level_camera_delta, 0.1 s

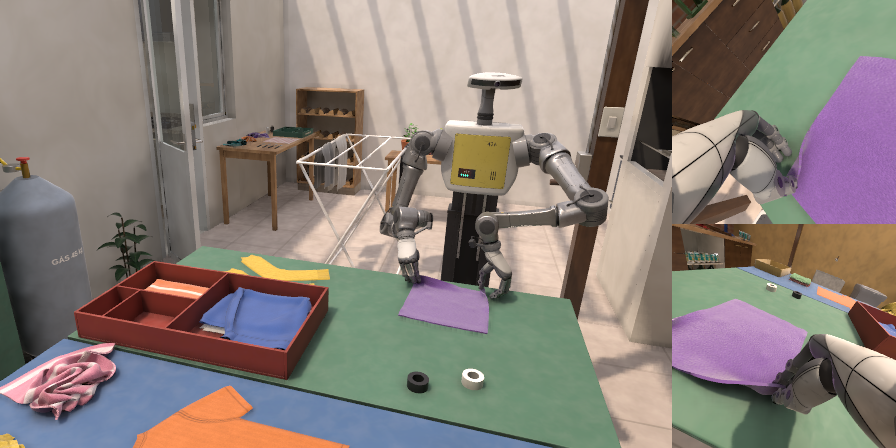R 306 765 1542, 26 96 -8, -29 0 -96, 0, tips 17 40 135, 26 54 136, 9 54 136, -11 51 132. L 543 767 1465, -24 95 20, -74 -31 60, 29, tips 15 -28 134, 25 -73 135, 6 -73 135, -12 -74 131. Base. Camera 1595, 1 34 94, 100 -2 0

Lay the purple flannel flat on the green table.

R500500500t505537482i493479490m497488493 L499499499500500500501t500500500i500500500m500500500r500500500 B500500500
